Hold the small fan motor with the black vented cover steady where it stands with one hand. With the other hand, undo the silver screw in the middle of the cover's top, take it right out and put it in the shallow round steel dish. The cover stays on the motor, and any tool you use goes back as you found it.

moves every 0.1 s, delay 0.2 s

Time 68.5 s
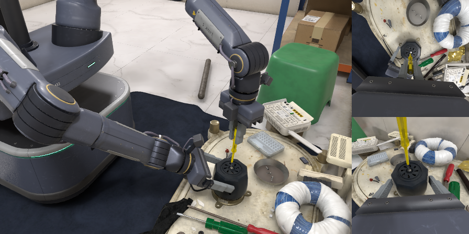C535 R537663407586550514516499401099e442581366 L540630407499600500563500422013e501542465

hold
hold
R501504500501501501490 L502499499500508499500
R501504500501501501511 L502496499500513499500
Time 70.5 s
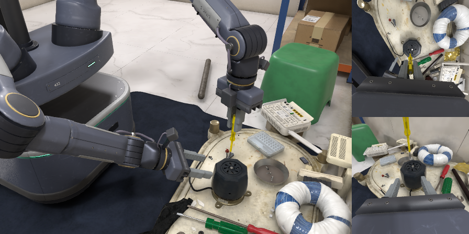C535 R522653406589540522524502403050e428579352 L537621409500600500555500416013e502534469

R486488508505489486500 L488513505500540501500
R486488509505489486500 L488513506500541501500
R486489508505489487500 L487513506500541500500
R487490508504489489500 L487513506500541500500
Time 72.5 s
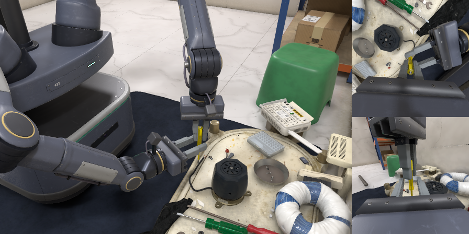C535 R518641419584500555555500416035e425588354 L517638418500600500400500494013e508539482

hold
R500502500
hold
hold
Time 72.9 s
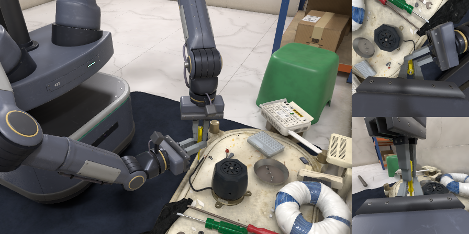C535 R520641420584500555555500416013e426588355 L517638418500600500400500494013e508539482

hold
L502502499499500500522
hold
hold
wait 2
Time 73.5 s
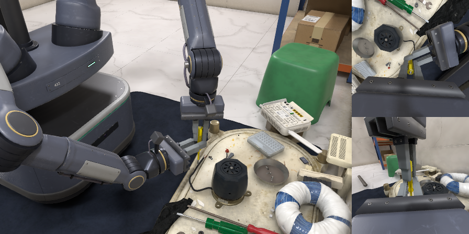C535 R520641420584501554554500416013e426588355 L517638418499600500400499494013e508539482

hold
L500499500
L500493500
R501502500 L500485500
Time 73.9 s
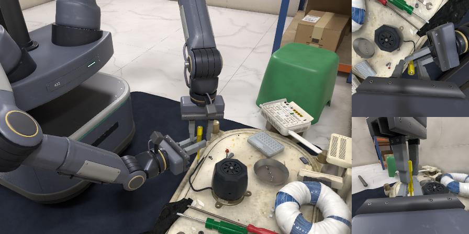C535 R519641420584500555555500416013e426588355 L517638418500600500400500494035e508539482

L500477501
R501502500501500500500 L498473505
R501502500502500501500 L493475512
R500502500507500505500 L489482518500500500500
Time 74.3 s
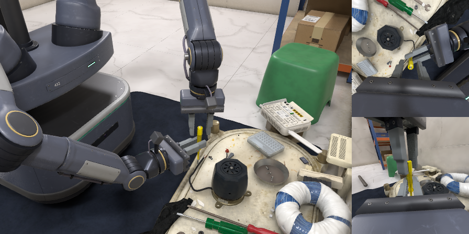C535 R520641420584500555555500416013e426588355 L517631418500600499400500494035e508534484

R500502500514500509500 L486489523499499500500
R501502500520500513500 L486496523496497499500
R501502500525500516500 L489503519491495497500
R501502500527500517500 L492509512485493495500
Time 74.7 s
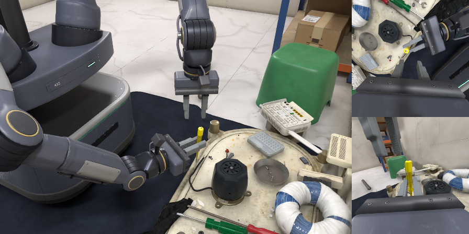C535 R519641420584500555554513417013e427587355 L512622425500600499400500494035e507525491

R501502500527500518500 L495513508481490494500
R501502499526500517500 L497514505479489493500
R501502499523501515500 L497513504481490495500e499496519
R501502500519500513500 L496511503483492497500e506517532
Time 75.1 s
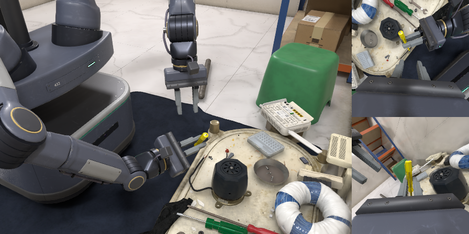C535 R520641420584500555546556431013e428586355 L508624431509597480402506483035e506518502

R500502501517500511500 L498510502484492496500
R501502500518500511500 L499511502482491494500
R500503500519500512500 L500512503479489493500
R501502500518500512500 L500511504477488493500
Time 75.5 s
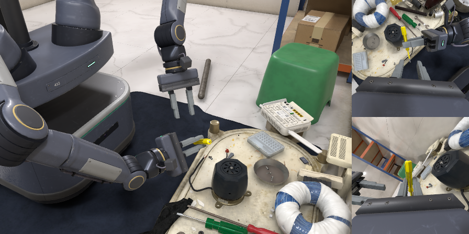C535 R520641420584500554531582452013e429585356 L506629433520588457405506469035e508526513

R501502500514500510500 L500510504478488493500
R501502500509500506500 L501510502481490493500
R500502499505500503500 L504511498486493494500
L507512493492496496500
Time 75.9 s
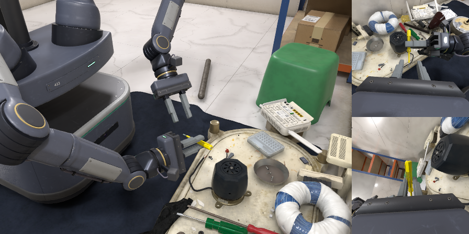C535 R520641420584500554516595474013e430585356 L505634435536569437412502452035e504561539

R501502500 L509515488
L510516484499500500500
L510515484
L509513487
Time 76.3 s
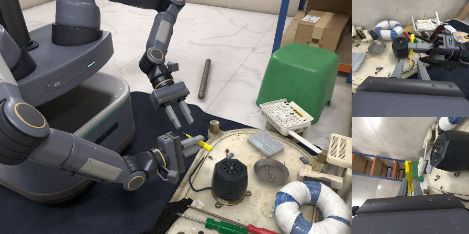C535 R519641420584500554514597479013e430585356 L508638432545558432416500445035e496580544

L507510490
L504507493500500500465
hold
hold
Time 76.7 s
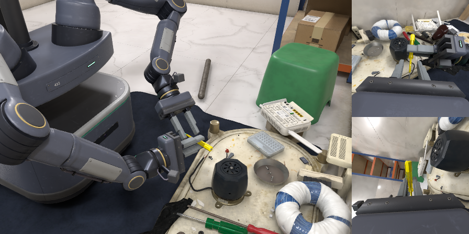C535 R520641420584500554514597478013e430585356 L511643426545557431416500445035e497583538

L501502501
hold
hold
hold
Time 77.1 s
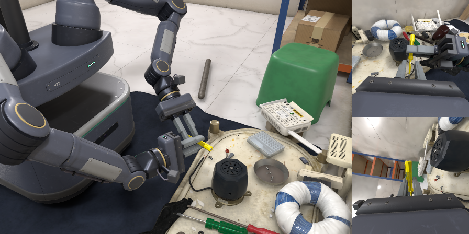C535 R520641420584500554514597478013e430585356 L512643426545557431416500445014e497584538

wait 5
L500502500
hold
hold
R501502499500500500522
hold
hold
L500502501
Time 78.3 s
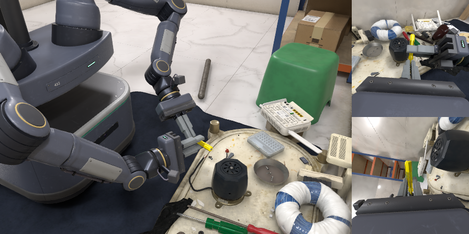C535 R519641420584500555514597479013e430584356 L512644426545557431416500445003e497584538

hold
hold
R499502500
R495502497
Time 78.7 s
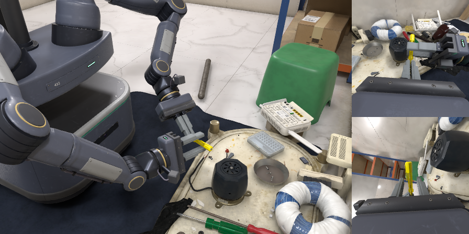C535 R520641420584500555514597478035e430584356 L512644426545557432416500445003e497584538

R489503492499500500540
R483503488498500500540
R480503484495500500540 L502502500
R484504482488500500540 L506504502501498501500
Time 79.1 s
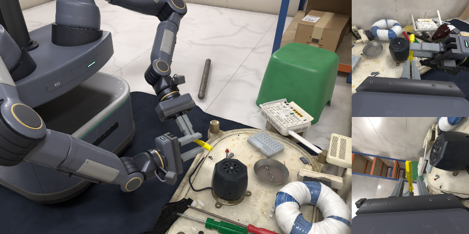C535 R517641418584500555514597478035e428584354 L512644426545557431416500445003e497584538

R490506481481500500540 L513508506503495503500
R497508482476500500540 L524514512505491505500
R502508484473500499540 L534520516507488507500
R504508484470500499540 L539523518509486508500
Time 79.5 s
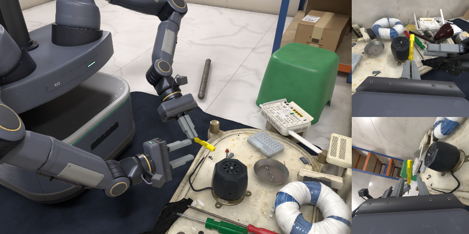C535 R510642411584509553514591462035e423579348 L514645427546560434418500442003e498583537

R504508482469500500540 L539525517509485508500
R504508481469500500533e494485492 L534528513508487507500
R504507482470500499500e504479496 L524530506506491505500
R504507482469500499500e519470503 L514531498
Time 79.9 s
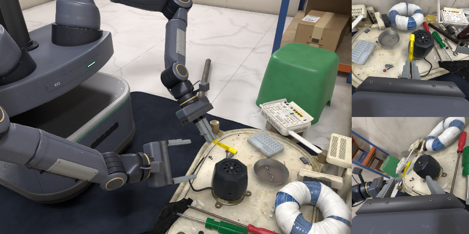C535 R511645403584530544515566427092e420573344 L530654434550572452431499427003e502577531

R504507482470500499500 L507530491501499501500
R504506482472500500500 L503531488
R504506483476501500500 L502531488
R503504487482501500500 L502527490
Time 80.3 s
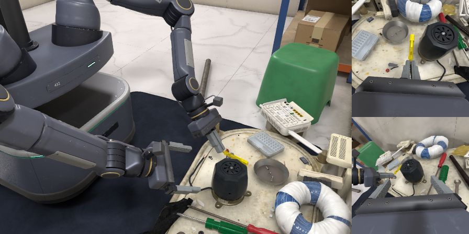C535 R512647396585544528516528405110e427563345 L537666434550577460438500422003e503582523

R502503492488500500500 L502522492
L501517494
R501502499 L501512496
L501508497
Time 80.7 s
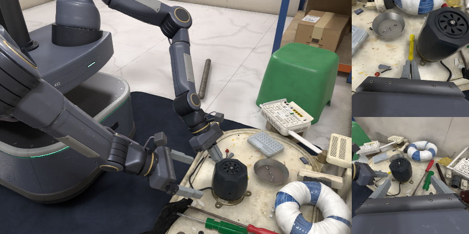C535 R513648390585550514516501401110e436554351 L538677430550577460438500422003e501590516

L501505498500500500523
hold
hold
hold
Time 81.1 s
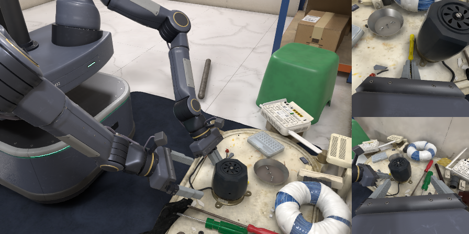C535 R514648390585550514516500401110e436554352 L538680429550577460438500422003e500592514

hold
hold
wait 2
L497497502
L494489505500500500494
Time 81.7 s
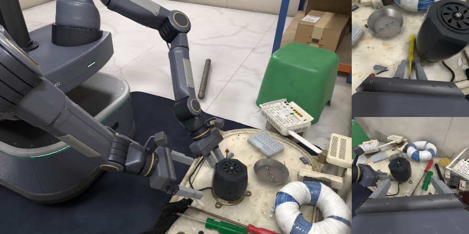C535 R514648390585550514516500401110e436554352 L538680429550577460438500422026e500592514

L490478508
L488469511
L489460510
L493454506
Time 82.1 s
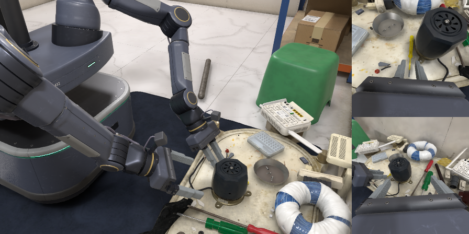C535 R514648390585550514516500401110e436554351 L535673431551576460438500422022e501589519

L497448502
R501502500 L500448499500499502500
R502503502 L504455493502496505500
R504505506 L506470486505493510500
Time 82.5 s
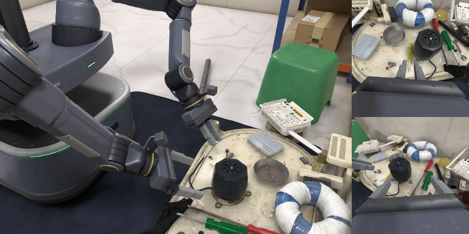C535 R514648390585550514516500401110e436554351 L532651434550577460438500422020e505575526

R511509515 L510485476508488517500e511472460
R520514524 L512498468510483522500
R526519528 L510504465511482524500
R528521527e520518525 L509504466511482524500
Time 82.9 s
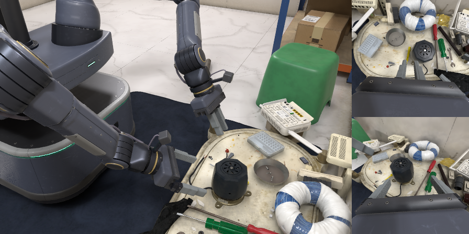C535 R517650395585550514516501401110e439556354 L535639426540588474450497413020e510560516

R528519520e515517521 L508505469509484522500
R526517512 L508507474508486519500
R523515506 L507510481506489514500
R520513504 L505516487504493508500
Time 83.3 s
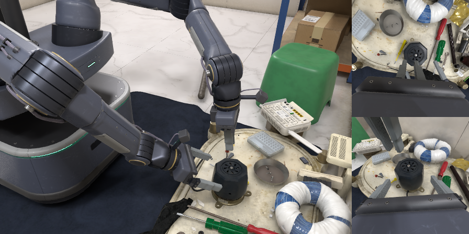C535 R529658405585550514516500401110e447565365 L539641412511599494474498403020e509563489

R516511502 L505519494502496504500
R511508501 L504516497
R506505501500500500492 L503511499
hold
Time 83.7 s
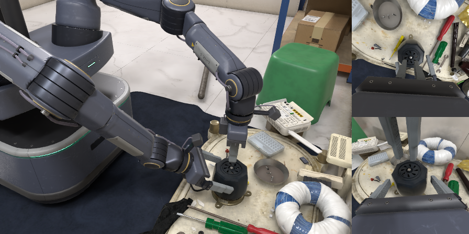C535 R536663407585550514516500401110e450571371 L540647408499600500483500401020e502568471

hold
hold
hold
R501502499500500500492
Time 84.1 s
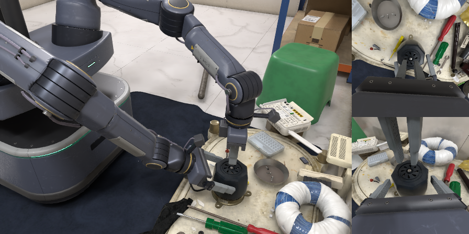C535 R537663407585550514516500401104e450572372 L540648407500600500483500401020e502570470

hold
L502502499
R501503500
R501504500500500500492
hold
R501505500
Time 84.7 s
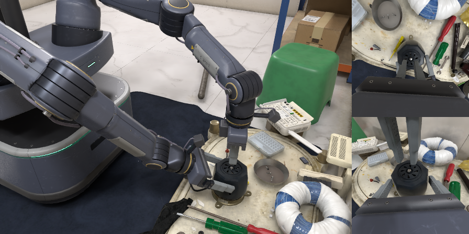C535 R537663407586550514516500401099e450573372 L540648408500600500483500401020e502570471

hold
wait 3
L502502498
hold
L502502498
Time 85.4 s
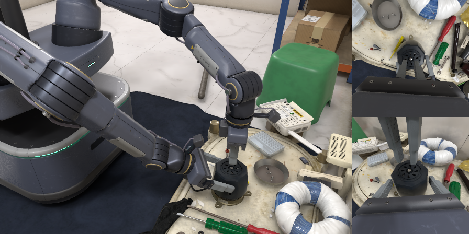C535 R537663407586549514516500401099e450573372 L540648408500600500483500401020e502570471

hold
hold
L502507498
L502511498
L501515498
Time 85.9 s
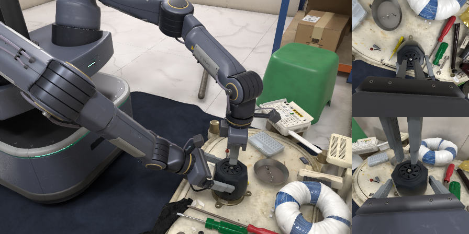C535 R537663407586549514516500401099e450573372 L540648407500600500483500401020e501570470

L501518499
L501517499
L502512498
L502509498
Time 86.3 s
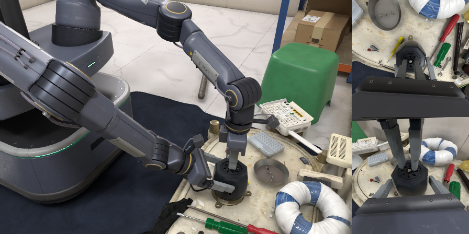C535 R537663407586549514516500401099e450573372 L540654407500600500483500401020e500573468

L502507498
hold
L502507498500500500480
hold
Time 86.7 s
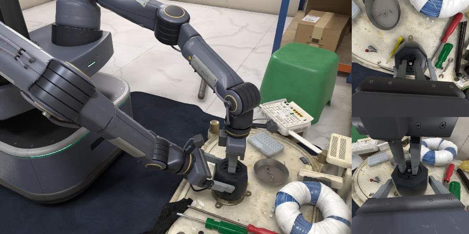C535 R537663407586549514516500401099e450573372 L540656407500600500483500401020e498574467

hold
hold
L502507499
hold
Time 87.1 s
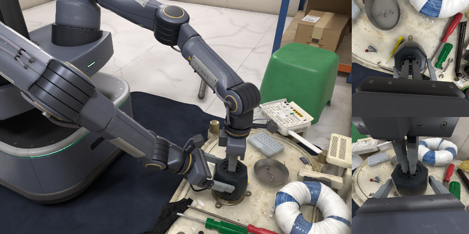C535 R537663407586549514516500401099e450573372 L540656407500600500483500401008e498574466

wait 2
L502505499
L502503499
L502500499
L502496500
L502494499
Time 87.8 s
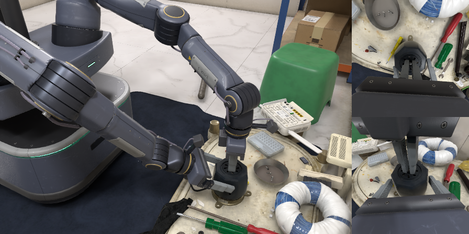C535 R537663407586549514516500401099e450573372 L540656407500600500483500401008e498574466

L502493499
L502489499
L502485499
L501486499
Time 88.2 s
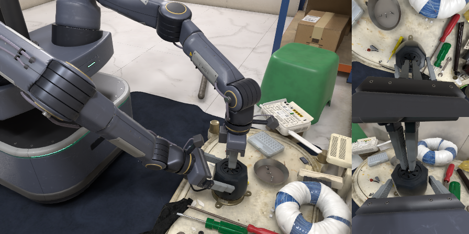C535 R537663407586549514516500401099e450573372 L540652407500600500483500401008e500572468

L501490499
L502496499
hold
hold
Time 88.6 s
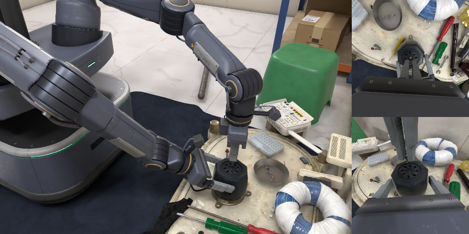C535 R537663407586549514516500401099e450573372 L540646407500600500483500401008e502569471

L501502499
hold
L502502499
L503502499
L507502501498502497500
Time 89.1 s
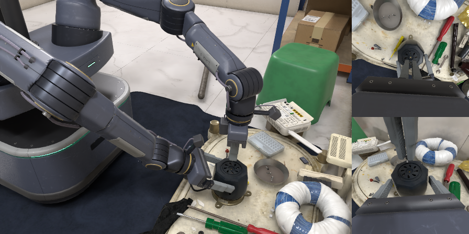C535 R537663407586549514516500401099e450573372 L540646407500600500483500401008e502568471

L513502503497504491500
L524502508494507483500
L532501511492510477500
L539500514490512473500
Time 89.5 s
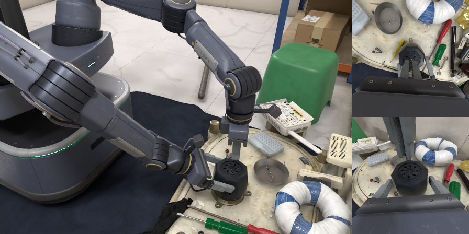C535 R537663407586549514516500401099e450573372 L543646408507600498480499402008e504567474

L541501515489514471500e512491546
L540510516491512474500e506501539
L538520516492510479500
L535533516495506488500
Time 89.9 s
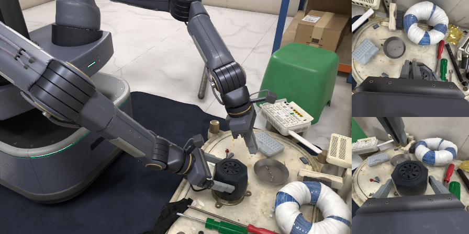C535 R537663407586549514516500401099e450573372 L558645414542589481463498407008e509564492

L533541516498502495500
L531545515
L529544514
L523534510
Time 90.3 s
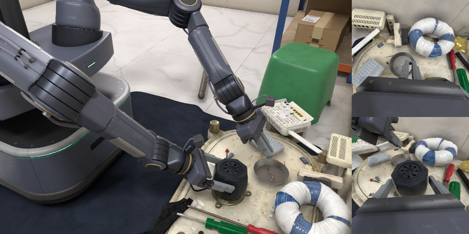C535 R537663407586549514516500401099e450573372 L572657421556577470454499411008e508574497

L516523507
L509513502
L506507500
L505503499500500499500
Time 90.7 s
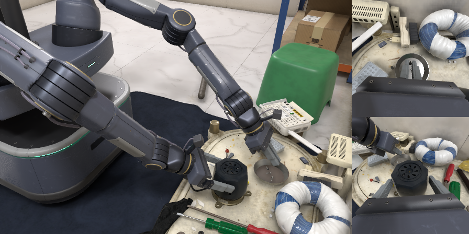C535 R537663407586549514516500401099e450573372 L581670426557577470454500411008e503584490

hold
hold
L504507499
L504511499
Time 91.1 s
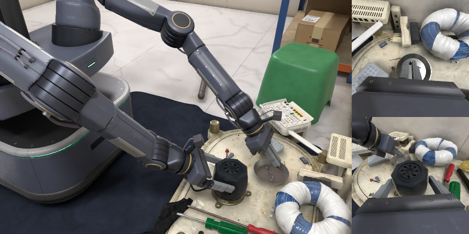C535 R537663407586549514516500401099e450573372 L581671427558576470454500411008e502585489

L503517498
L504520498
L504518498
L505514498
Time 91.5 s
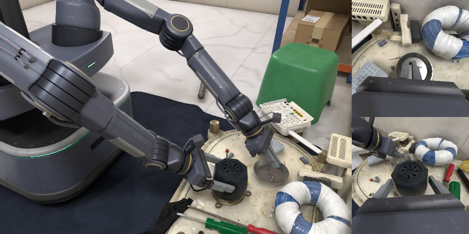C535 R537663407586549514516500401099e450573372 L581674427558576470454500411008e500588487

L505509498
hold
hold
R501504500500501501511 L505505498500499500512
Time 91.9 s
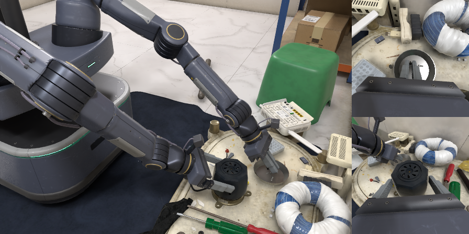C535 R537663407586549514516500401099e450573372 L581678427558576470454500411008e497592483

hold
hold
hold
hold
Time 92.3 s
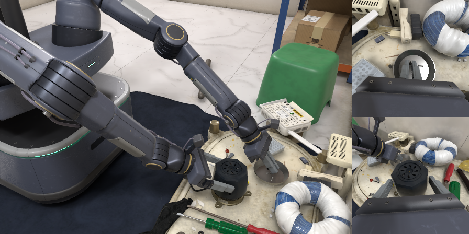C535 R537663407586550514516500401099e450573372 L581679427558576471454500411008e497592483

hold
L505503499
R499502500 L505500498
R497500499 L505494498500501501540
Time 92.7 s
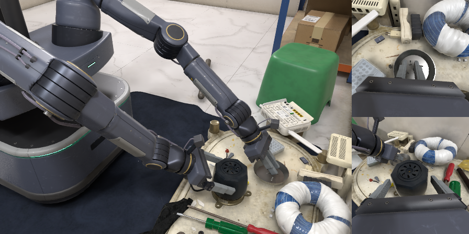C535 R537663407586550513515500401110e450573372 L581679427558576471454500411020e497592483

R490496498 L503484498
R481491496 L503473500
R472485494500500501500 L499464502
R466480490500499503500 L496456503500500501500
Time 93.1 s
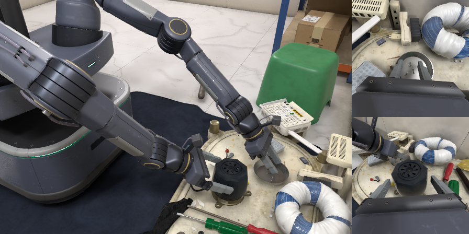C535 R535662406586550513515500401110e450571371 L581674426558576470454500411048e501587487

R463476483499500507500 L494452504
R462474476498500511500 L491453505e512458535
R464474473498500514500 L485454507
R468477473498499514500e489437495 L478459511
